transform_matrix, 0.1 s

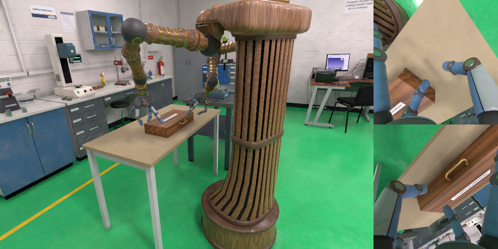R 441 58 144, 49 21 -84, 78 33 54, 59, tips 0 -40 179, 146 0 157, 0 39 179, -146 0 157. L 394 538 180, 0 0 -100, -39 92 0, 49, tips 0 34 179, 143 0 160, 0 -34 179, -146 0 157. Base. Camera -815 1125 641, 74 -57 -35, -62 -78 -4
right matrix: -0.392 0.777 0.493 0.441 0.920 0.331 0.211 0.058 0.001 0.536 -0.844 0.144; gripper: 0.059; thumb: 0.000 -0.040 0.179; index: 0.146 0.000 0.157; middle: 0.000 0.039 0.179; ring: -0.146 0.000 0.157
left matrix: -0.920 -0.392 0.003 0.394 -0.392 0.920 -0.004 0.538 -0.002 -0.005 -1.000 0.180; gripper: 0.049; thumb: 0.000 0.034 0.179; index: 0.143 0.000 0.160; middle: 0.000 -0.034 0.179; ring: -0.146 0.000 0.157
base: 0.000 0.000 0.000

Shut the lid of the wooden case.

right matrix: -0.389 0.821 0.418 0.446 0.921 0.348 0.173 0.026 -0.003 0.452 -0.892 0.163; gripper: 0.060; index: 0.146 0.000 0.158; middle: 0.000 0.040 0.179; ring: -0.145 0.000 0.157
left matrix: -0.920 -0.392 0.004 0.393 -0.392 0.920 -0.004 0.538 -0.002 -0.005 -1.000 0.181; index: 0.147 0.000 0.156; ring: -0.145 0.000 0.158
